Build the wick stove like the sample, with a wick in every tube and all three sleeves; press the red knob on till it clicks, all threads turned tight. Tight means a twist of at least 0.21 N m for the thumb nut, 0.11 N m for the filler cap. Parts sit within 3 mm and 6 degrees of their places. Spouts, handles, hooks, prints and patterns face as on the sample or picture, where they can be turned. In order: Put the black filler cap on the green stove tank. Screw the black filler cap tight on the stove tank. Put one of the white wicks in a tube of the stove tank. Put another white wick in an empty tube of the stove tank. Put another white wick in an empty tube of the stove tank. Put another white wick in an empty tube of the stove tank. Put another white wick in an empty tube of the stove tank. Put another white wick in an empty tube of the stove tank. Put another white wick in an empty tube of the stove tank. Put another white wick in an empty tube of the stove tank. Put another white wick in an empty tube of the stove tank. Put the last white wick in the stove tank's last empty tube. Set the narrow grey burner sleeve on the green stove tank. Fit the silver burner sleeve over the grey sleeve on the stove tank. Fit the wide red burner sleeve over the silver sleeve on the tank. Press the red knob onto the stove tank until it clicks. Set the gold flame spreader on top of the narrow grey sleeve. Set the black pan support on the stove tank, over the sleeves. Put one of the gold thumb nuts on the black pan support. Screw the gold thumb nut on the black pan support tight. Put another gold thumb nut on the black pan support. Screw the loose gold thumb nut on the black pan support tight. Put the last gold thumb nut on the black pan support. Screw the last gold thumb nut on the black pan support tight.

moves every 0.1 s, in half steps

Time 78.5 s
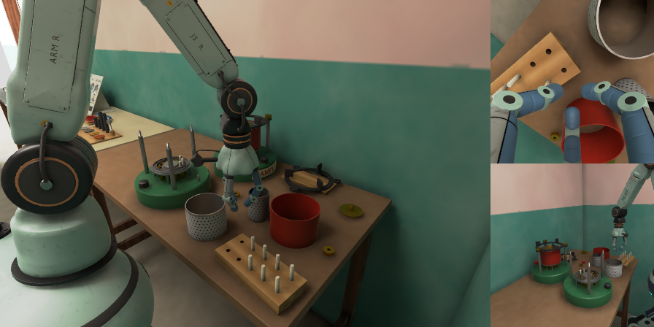C526 R498592386499600501543500591024t500480646i517510647m483510646e443461373

R555546427498502498500
R537550451
R520550476
R506532492
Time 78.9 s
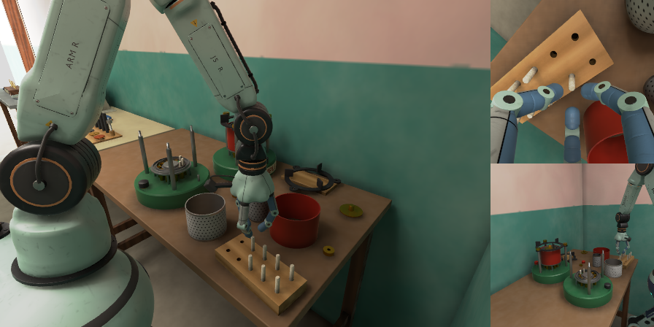C526 R505602377500600500543500590024t500480646i517510647m483510646e456466373

hold
hold
hold
R500510500t500504501i495497500m503498501
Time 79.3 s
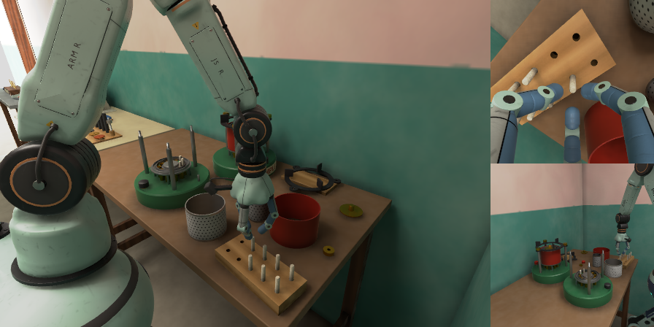C526 R505602377500600500543500590024t500480646i517510647m483510646e457467374

R500520500
R500528500t500504500i495497499m504498500
R500528500t500506500i495497500m505497500
R500518500i495497500m505497500
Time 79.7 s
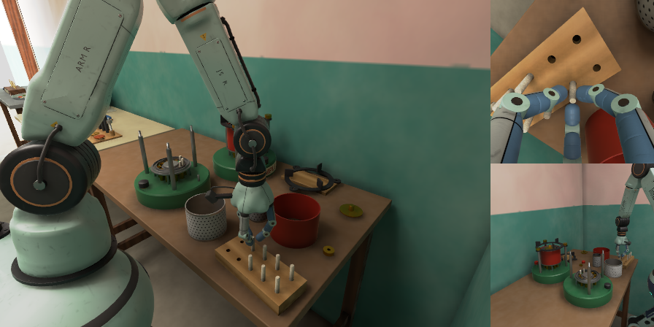C526 R505608377500600500543500590011t500486647i511506647m487507647e461469375

R500506500t500505500i495497500m505497500
Rt500506500i495497500m505497500
Rt500502499i498499498m503498498
Rt500506496i491495494m509494494
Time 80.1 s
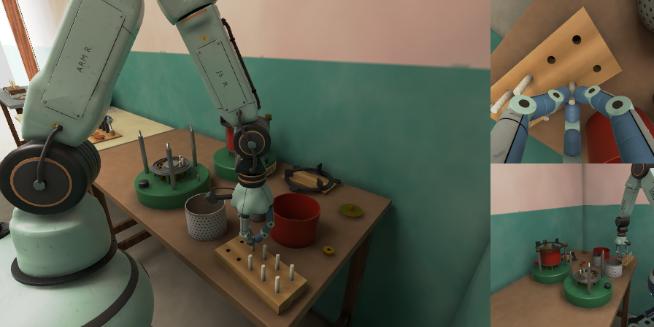C526 R504608377500600500543500590006t500489647i509505647m490506648e462469375

Rt500512493i484491489m516490489
Rt500515491i481489486m519489486
R500496500i481489487m519489487
R500474500i482490488
